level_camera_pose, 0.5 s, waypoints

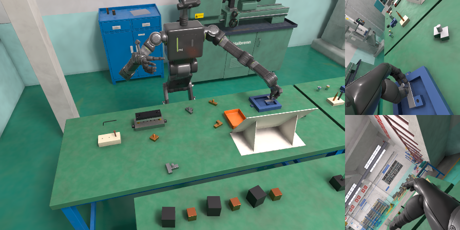R -91 604 1160, 92 -13 -37, -38 -11 -92, 96, tips 15 -12 123, 21 106 124, 4 106 125, -13 107 122, -28 104 102. L 725 1028 1376, -9 99 15, -92 -3 -38, 14, tips 15 -32 124, 24 -59 125, 5 -63 125, -10 -40 61, -21 -38 55. Base. Camera 1081, -1 65 76, 100 2 0
R477651540592487463462489408096t500500500i500500500m500500500r500500500l500500500 L681757594491599515408497462014t500500500i500500500m500500500r500500500l500500500 B500500500

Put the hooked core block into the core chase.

L680751594491598515407497463027t500506500i499492500m501495500r500500503l500500502
